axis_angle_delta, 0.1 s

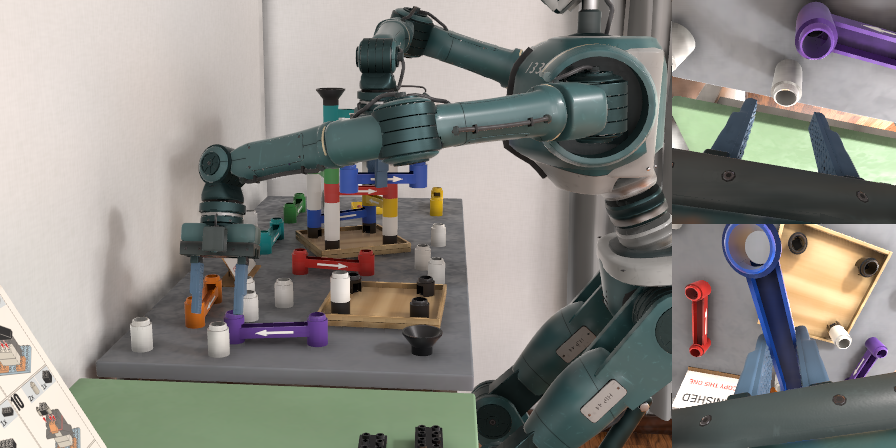R 382 58 216, 0 0 -100, -44 90 0, 23. L 597 355 75, 1 34 -94, -100 1 0, 52. Base. Camera 269 1616 486, 12 -97 -22, -99 -12 -1

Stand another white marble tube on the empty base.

right position: -2.4 2.5 -3.7; rotation: 0.00 0.00 1.00 17.2; gripper: 0.0
left position: 0.0 0.0 0.0
base: 0.0 0.0 0.0
